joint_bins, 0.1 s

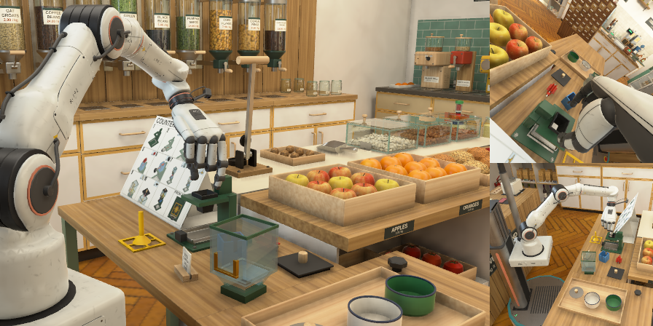R joints -23 44 65 -66 114 92, 675 135 172, 0 2 -100, -23 -97 -2, 49, tips 21 18 177, 22 114 178, 9 61 99, -14 58 85, -31 57 77. Torso joints 469. Base. Camera -333 -707 515, 79 57 -23, 58 -81 1

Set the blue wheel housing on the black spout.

129 113 152 131 103 128 106 128 128 128 128 128 128 128 127 129 128 128 128 128 128 129 128 128 128 128
